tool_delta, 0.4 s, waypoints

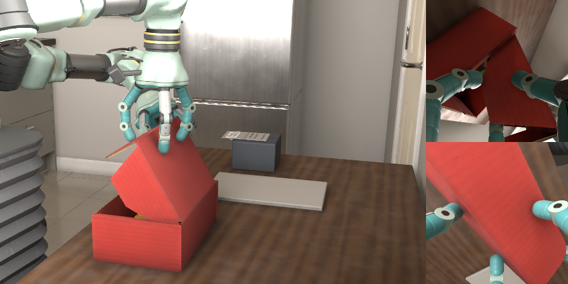R -87 238 945, -3 100 1, -22 -1 98, 82, tips 0 -49 146, 46 25 146, -40 23 146. L -73 298 1062, 38 57 -73, 89 -44 13, 40, tips 0 27 146, 23 -14 147, -25 -15 146. Base. Camera 1205, 0 25 97, 100 -2 0

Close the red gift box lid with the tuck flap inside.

R500500503500499501494t500502500i495499500m500500500 L510471442533520479501t500500500i501500500m499502501 B500500500
